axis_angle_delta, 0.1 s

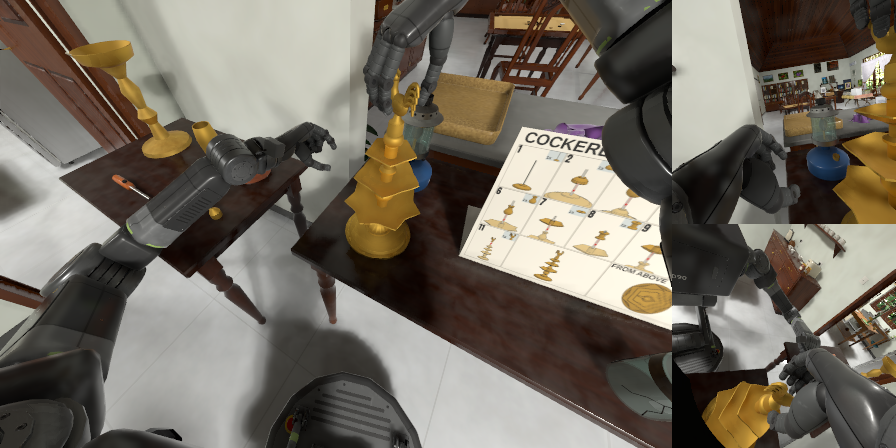R 542 -3 349, 0 0 -100, -53 85 0, 46, tips 15 16 124, 21 77 125, 4 77 125, -12 78 122, -28 80 109. L 621 144 183, 34 -61 -71, -86 9 -50, 24, tips 15 -19 125, 15 -74 126, 6 -43 74, -10 -41 66, -21 -39 59. Base. Camera 168 19 502, 61 16 -78, 21 -98 -4

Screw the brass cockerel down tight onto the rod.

right position: 0.0 0.0 0.0; rotation: -0.79 -0.09 0.61 0.4; gripper: 4.6; thumb: 0.0 0.0 0.0; index: 0.0 0.1 0.0; middle: 0.0 0.0 0.0; ring: 0.0 0.0 0.0; little: 0.0 0.0 0.0
left position: 0.0 0.0 0.0; gripper: 2.4; thumb: 0.0 0.0 0.0; index: 0.0 0.1 0.0; middle: 0.0 -0.1 -0.1; ring: 0.0 0.0 0.0; little: 0.0 0.0 -0.1
base: 0.0 0.0 0.0
